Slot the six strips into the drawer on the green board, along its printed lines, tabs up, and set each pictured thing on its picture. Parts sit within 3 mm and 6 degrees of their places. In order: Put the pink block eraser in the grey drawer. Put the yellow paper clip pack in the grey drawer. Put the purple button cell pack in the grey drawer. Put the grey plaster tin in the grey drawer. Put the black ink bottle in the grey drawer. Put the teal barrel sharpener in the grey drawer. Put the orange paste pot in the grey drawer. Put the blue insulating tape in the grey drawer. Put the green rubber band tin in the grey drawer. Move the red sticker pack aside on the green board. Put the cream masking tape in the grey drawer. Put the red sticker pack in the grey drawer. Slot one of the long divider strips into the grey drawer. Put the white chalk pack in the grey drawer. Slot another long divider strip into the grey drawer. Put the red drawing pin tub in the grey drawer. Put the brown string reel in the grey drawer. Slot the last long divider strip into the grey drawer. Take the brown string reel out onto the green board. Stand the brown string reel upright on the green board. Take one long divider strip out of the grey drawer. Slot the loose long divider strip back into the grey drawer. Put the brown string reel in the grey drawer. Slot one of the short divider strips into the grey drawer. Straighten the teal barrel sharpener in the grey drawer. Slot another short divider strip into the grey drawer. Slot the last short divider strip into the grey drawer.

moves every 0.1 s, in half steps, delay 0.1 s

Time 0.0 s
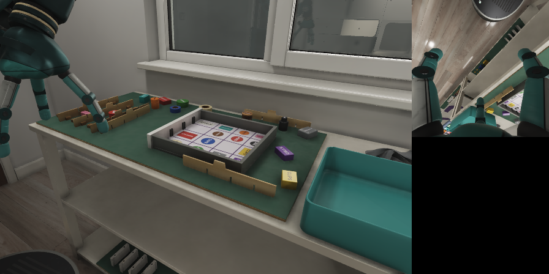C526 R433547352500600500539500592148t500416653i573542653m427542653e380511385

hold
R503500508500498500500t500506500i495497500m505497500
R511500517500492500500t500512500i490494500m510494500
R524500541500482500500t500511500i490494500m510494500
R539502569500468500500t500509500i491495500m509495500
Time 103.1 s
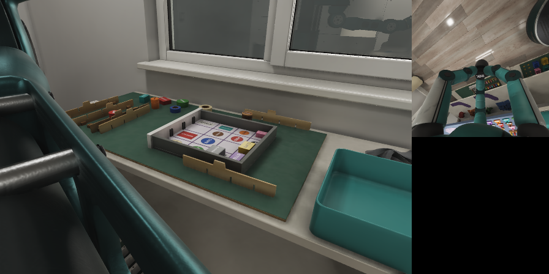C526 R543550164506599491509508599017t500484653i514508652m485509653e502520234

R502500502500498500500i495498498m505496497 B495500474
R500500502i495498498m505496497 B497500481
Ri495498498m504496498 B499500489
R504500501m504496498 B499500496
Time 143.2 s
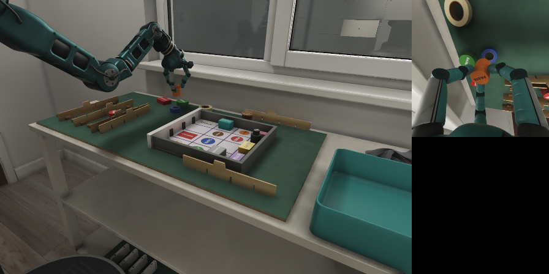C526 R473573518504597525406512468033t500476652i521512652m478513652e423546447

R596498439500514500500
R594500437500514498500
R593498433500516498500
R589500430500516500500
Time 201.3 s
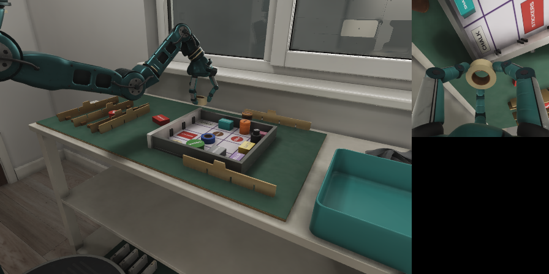C526 R494577493500600500400500495051t500468652i530517652m470517652e438552449

Re493486493
Re493484493
Re493484491
R500500500e493482491
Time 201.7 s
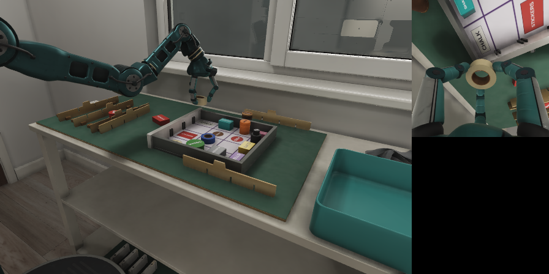C526 R494577493500600500400500495051t500468652i530517652m470517652e437548448

Re493482491
Re493480493
Re493480493
Re493480493
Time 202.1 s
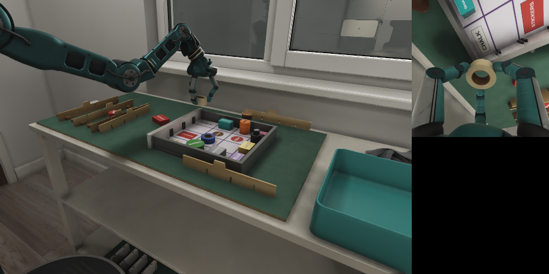C526 R494578493500600500400500495051t500468652i530517652m470517652e435544447

Re493478493
Re493476493
Re493474493
Re493474493
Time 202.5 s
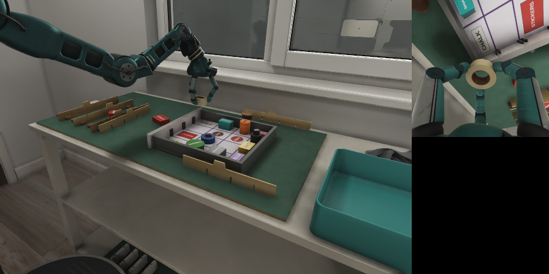C526 R494577493500600500400500495051t500468652i530517652m470517652e434539445

Re495474493
Ri494495498m506495498e495474493
Ri494495498m506495498e495472495
Ri494495498m506495498e495470495
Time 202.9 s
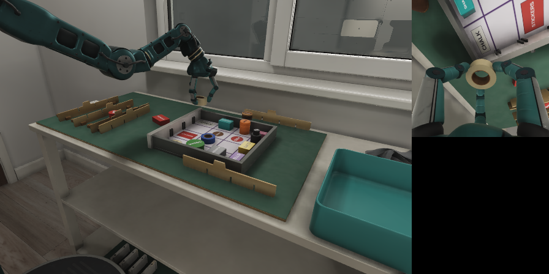C526 R494577493500600500400500495051t500468652i530517652m470517652e433534444

Ri494495498m506495498e495470495
Ri494495498m506495498e495470495
Ri494495498m506495498e495468495
Ri495495498m506495498e497466496
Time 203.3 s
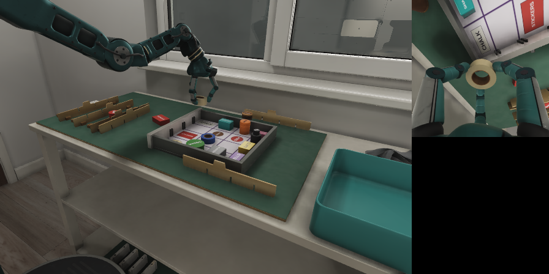C526 R494578493500600500400500495051t500468652i530517652m470517652e433527444

Ri495495498m506495498e497464496
Ri495495499m506495499e497464496
Ri494495499m506495499e498462498
Ri494495498m506495498e500462498
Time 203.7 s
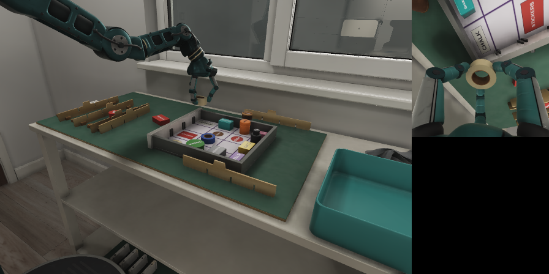C526 R494578493500600500400500495051t500468652i530517652m470517652e432519443

R500498500i494495498m506495498e500468500
Ri494495498m506495498e500474500
Ri495495498m506495498e500478500
Ri495495498m506495498e500482500
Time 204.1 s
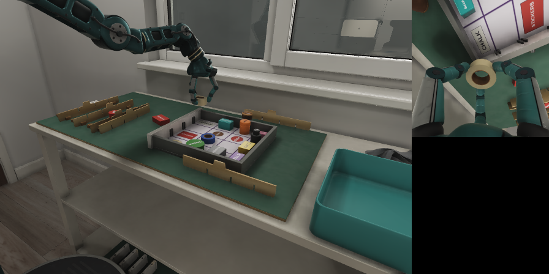C526 R494578493500600500400500495051t500468652i530517652m470517653e432513443

R500498500i495495498m506495498e500486500
Ri495495498m506495498e500490500
Ri495495498m506495498
Ri495495498m506495498
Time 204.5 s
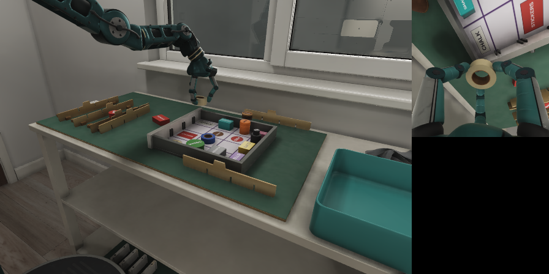C526 R494577493500600500400500495051t500468652i530517652m470517653e433511444

Ri495495498m506495498
Ri495495499m506495498
Ri495495499m506495498
Ri495495499m506495498
R499498496i494495498m506495498
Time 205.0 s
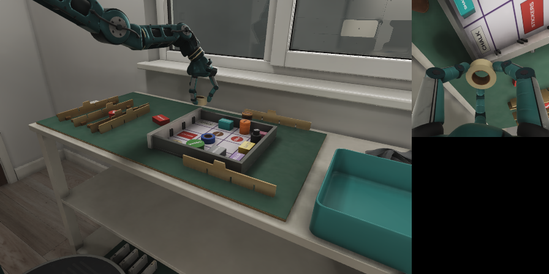C526 R494577493500600500400500495051t500468652i530518652m470517653e433511444

R498498488500504500500i494495498m506495498
R496500474502508498500i494495498m506495498
R491498453502514498500i495495498m506495498
R484498432500522498500i495495498m506495498
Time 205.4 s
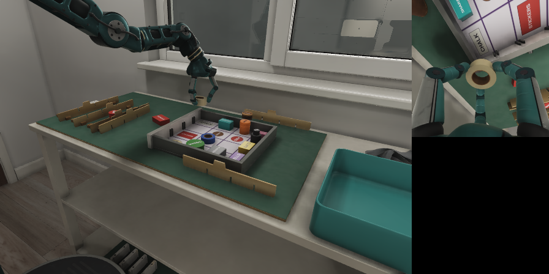C526 R494577488501600501400501500051t500468652i530517652m470517653e430518439

R479498416499528496500i495495498m506495498
R474500405501532496500i495495498m506495498
R467500400501534496500i495495498m506495498
R463502400501536494500i495495498m506495498
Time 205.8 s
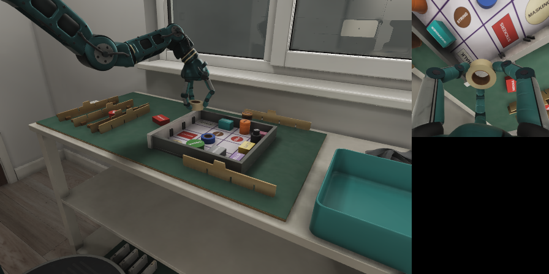C526 R489577472504600502402504519051t500468652i530517652m470517653e422532427

R461504401499536494500i495495499m506495498
R457508405499534496500i495495499m506495498
R456512411499534496500i495495499m505495498
R463516429499528496500i495495498m505495498
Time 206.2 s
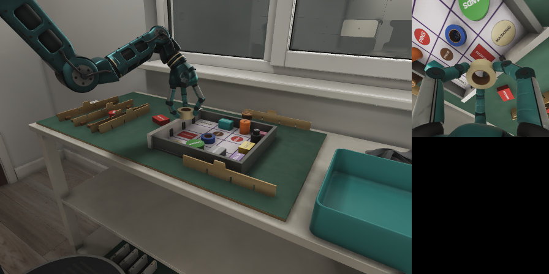C526 R481578452508600501410507542051t500468652i530518652m470517653e412541415

R475516453500518498500i495495498m505495498
R489512477500508500500i495495498m506495498
R495506493i495495498m506495498
R500502500498502500500i495495498m506495498
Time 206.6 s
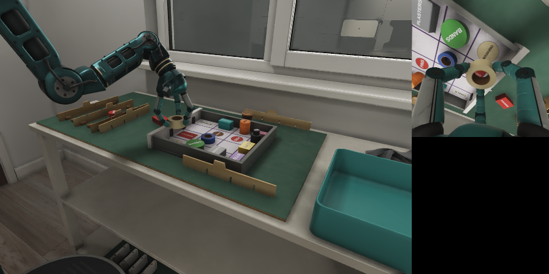C526 R477581443510599501415508552051t500468652i530517652m470517652e408544411

Ri495495498m506495498
Ri495495498m506495498
R500504498i495495499m506495498
R502512498i495495499m506495498
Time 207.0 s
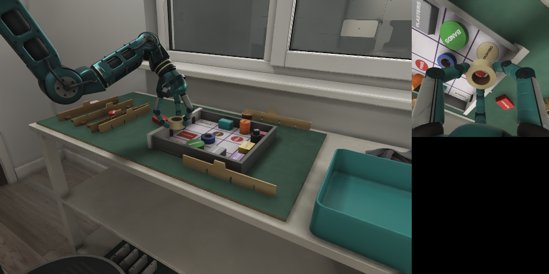C526 R477581443510599500416509553051t500468652i530517652m470517652e408543411

R503528495i495495499m505495498
R503542495i495495498m505495498
R502550498i495495498m505495498
R500544500i495495498m505495498
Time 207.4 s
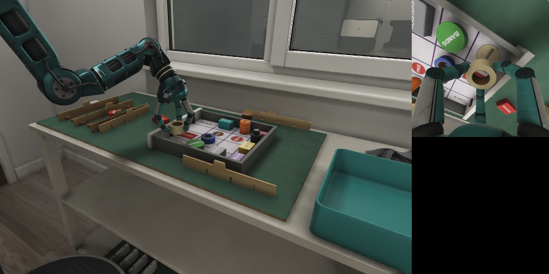C526 R477587443510600500416509553051t500468652i530517652m470517652e407544410

R500534500i495495498m505495498
R500522500i495495498m505495498
R500512500i495495498m505495498
Ri495495498m505495498
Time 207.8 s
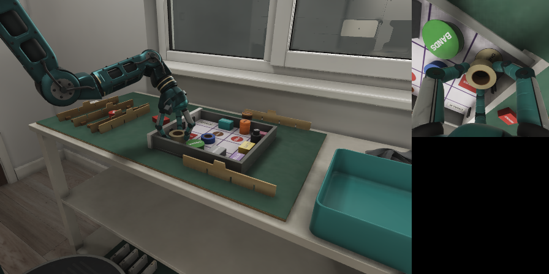C526 R477594443510599500416509553051t500468652i530517652m470517652e407544410

Ri495495498m505495498
Ri495495498m505495498
Ri495495499m505495499
Rt500503499i497497499m503497499
Rt500501500i499500500m501500500
Rt500499500i501500500m499500500
Rt500498500i501501500m499501500
Rt500498500i502501500m498501500
Rt500497500i502501500m498501500
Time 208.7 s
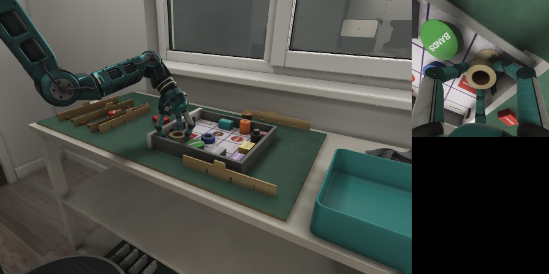C526 R477594443510599500416509553056t500466652i532519652m468519652e407544410

Rt500495500i503502500m497502500
Ri502501500m498501500
Rt500497500
hold
R500498500
R500494500
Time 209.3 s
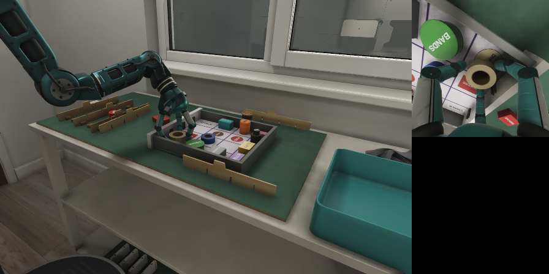C526 R477594443510599500416509553062t500461652i534520652m466520652e407544410

R500486500
R500476500
R500462500
R500450500
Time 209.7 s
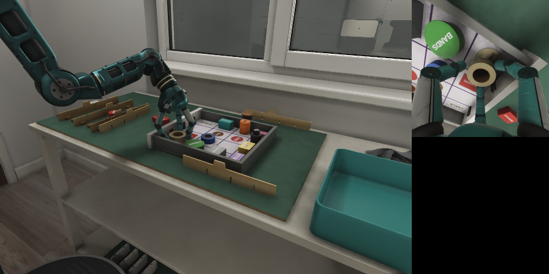C526 R477589443510599500416509553062t500461652i534520652m466520652e407544410

R500450500
R500462500
R500478500
hold
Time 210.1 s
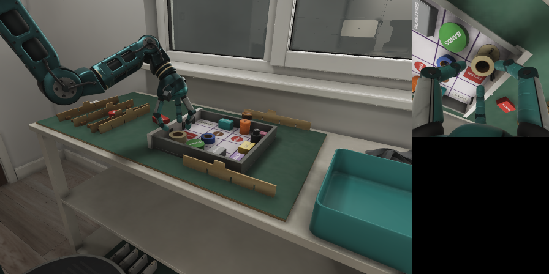C526 R477582443510599500416509553062t500461652i534520652m466520652e408544411

hold
hold
R503498506501508504500t500505500i496498500m504498500
R508498513501516508500t500510500i491495500m509495500
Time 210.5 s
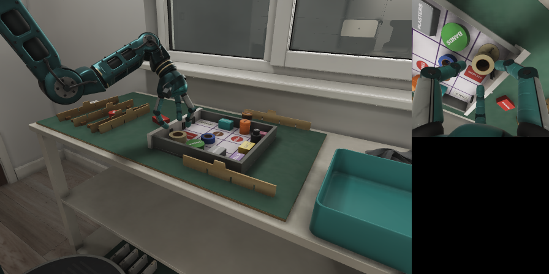C526 R477581443510600500416509553062t500461652i534520652m466520652e409543412

R515496522500530514500t500512500i490494500m510494500
R521496529499542518500t500512500i490494500m510494500
R523496535497546521500t500512500i490494500m510494500
R519500534497544521500t500502499i497498499m503498499
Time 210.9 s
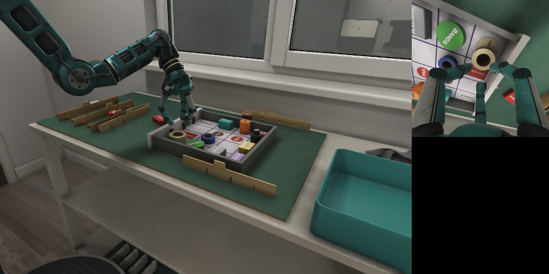C526 R481580448497600498433500574032t500477652i522513653m478513653e421535421

R516506528496538517500t500505498i493496497m507496497
R513510520496530513500t500503500i497498500m503498500
R506512513497518509500t500502500i498499500m502499500
R503512506499510504500t500503499i496497498m504498498
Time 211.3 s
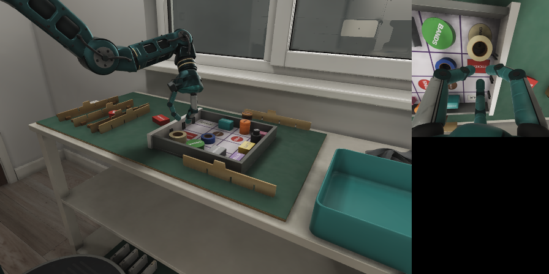C526 R483582453487599497450496587022t500481652i517510651m483510651e431525428

R500510502t500500501i499499501m501499501
Rt500501500i498499500m502499500
Rt500499501i502501502m498501502
Rt500501500i499500500m501500500
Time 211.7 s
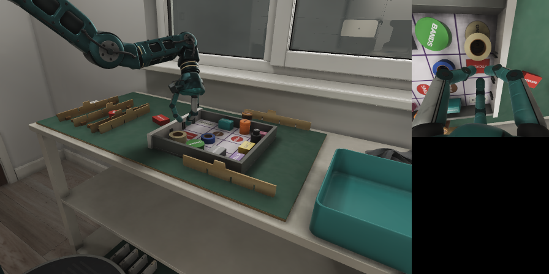C526 R483583453486599497452496588020t500482652i516509652m484509652e431524429

Rt500499501i501501501m499501501
R500508500
R502518500
R502530500498500500500
R502538500
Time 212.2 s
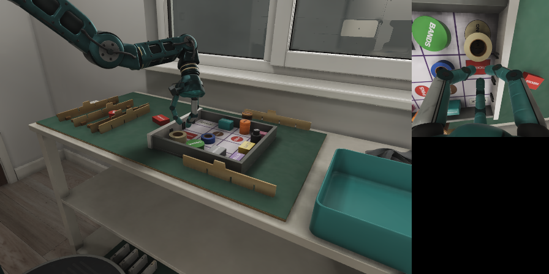C526 R483587453486599497452496588021t500481653i516509653m484509653e432524429

R497536496
R495530491
R492516485
R489506481
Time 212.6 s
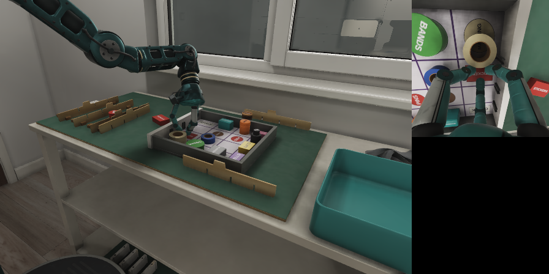C526 R482593451486599496452496588021t500481653i516509653m484509653e431525428

R487500480
R485500480
R490500485
R493500491
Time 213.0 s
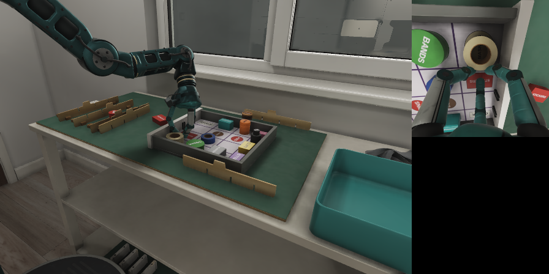C526 R480593448486599497452496588021t500481653i516509653m484509653e428529425

R495500495
hold
R505494505
R508486511
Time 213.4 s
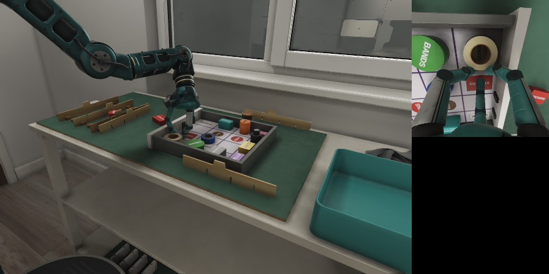C526 R480592448486599496452497588021t500481653i516509653m484509653e427530424

R508468513
R503454508
R503454506
R501468504
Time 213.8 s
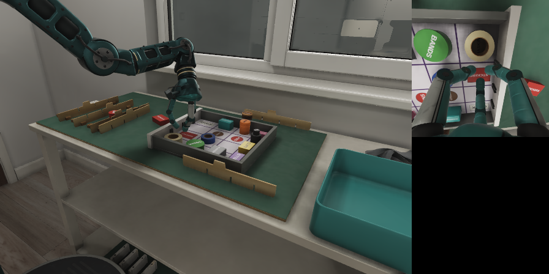C526 R481585449486599497452497588021t500481653i516509653m484509653e429528426

R500484502
hold
hold
hold
Rt500504500i502501500m498501500
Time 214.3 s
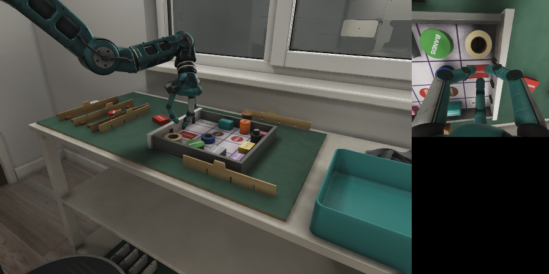C526 R481583450486599496452497588021t500481653i516509653m484509653e429528426

Rt500507497
Rt500507497
Rt500507497i502501500m498501500
Rt500507497
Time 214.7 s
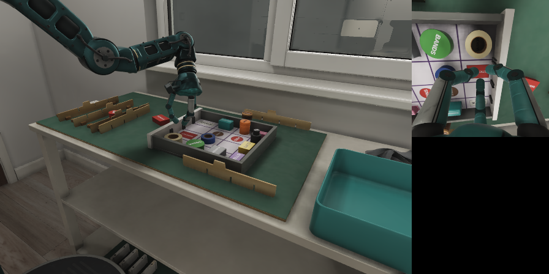C526 R481583450486599496452497588018t500490650i518511653m481511653e429528426

Rt500507496
Rt500507496i502501500m498501500
Rt500507496
Rt500506496
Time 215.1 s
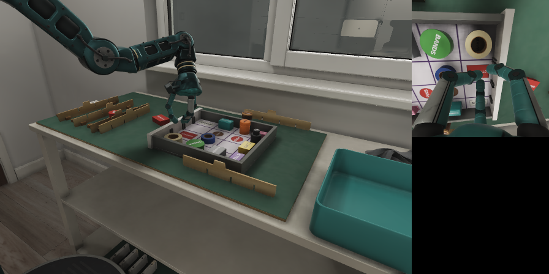C526 R481583450486599496452497588016t500498645i520512653m480512653e429528426

Rt500506496i502501500m498501500
Rt500506495
Rt500506495
R500498502t500506495i502501500m498501500
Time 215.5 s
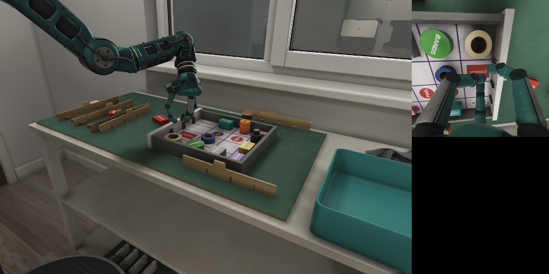C526 R481583450486599496452497588021t500506639i522513653m478513653e429528426

R499494506500498498500t500505495
R494486515502498498500t500505497
R483482537504494499500t500505497i502501500m498501500
R471482561506492499500t500505496
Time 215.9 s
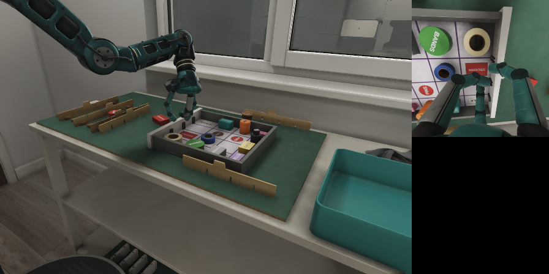C526 R479580455487599498450495586029t500513634i524514653m476514653e428528427

R459488579506490499500t500505496
R452496586506488499500t500504496i502501499m498501499
R446500587508488499500t500504496
R444502583508488499500t500504496i502501500m498501500
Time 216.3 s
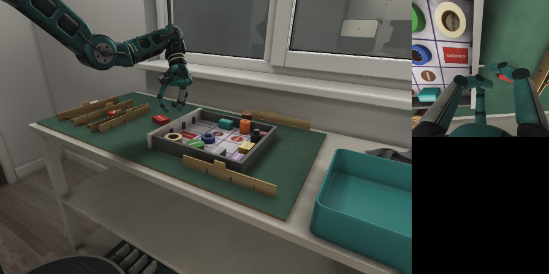C526 R470579470488599501444493582034t500518629i525515652m475515652e423526435

R445508575508488501500t500504496i503502500m497502500
R447512567506490501500
R462512546506492501500i503502500m497502500
R478508526t500501498i503502500m497502500
